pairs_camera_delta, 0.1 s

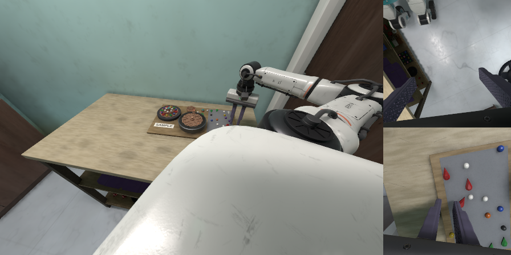R 225 -28 667, 0 73 68, -89 -31 34, 24. L -453 145 -115, 0 73 68, -49 60 -64, 128. Base. Head -61 43. Camera 483, 0 -73 -68

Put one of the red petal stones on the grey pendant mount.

R: position x=-14 y=-8 z=+7 rotation rx=+0.0 ry=+5.9 rz=+5.4 | base forward=+0 left=+0 turn_left=+0.0
